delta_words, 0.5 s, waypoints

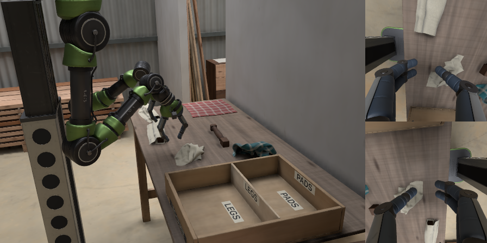R -61 524 1241, 0 100 0, -97 0 -26, 36, tips 0 -27 145, 12 26 147, -12 26 147. L -123 523 1466, 0 100 0, 97 0 26, 36, tips 0 27 146, 12 -26 147, -12 -26 146. Base. Camera 685, -2 35 94, 100 4 0

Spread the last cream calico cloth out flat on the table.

R right 7 down 16 away 16 tipaway 0 close 10t500505499i500495500m500496500 L away 2 tipaway 0t500500500i500500500m500500500 B500501500
